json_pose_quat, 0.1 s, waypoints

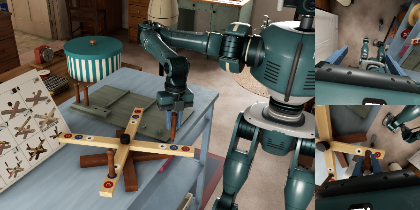R 351 -318 1011, 1 1 -100, -67 74 0, 23. L 315 156 1265, 0 0 -100, 0 -100 0, 110. Base. Camera 1187 18 1604, -78 -37 -50, -44 90 2
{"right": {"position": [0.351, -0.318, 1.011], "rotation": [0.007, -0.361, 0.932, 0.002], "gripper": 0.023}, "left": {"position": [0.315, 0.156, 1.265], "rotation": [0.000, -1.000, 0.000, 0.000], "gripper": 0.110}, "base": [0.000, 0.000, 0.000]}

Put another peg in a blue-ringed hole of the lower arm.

{"right": {"position": [0.361, -0.307, 1.003], "rotation": [0.002, -0.362, 0.932, 0.004], "gripper": 0.000}, "left": {"position": [0.316, 0.157, 1.264]}}
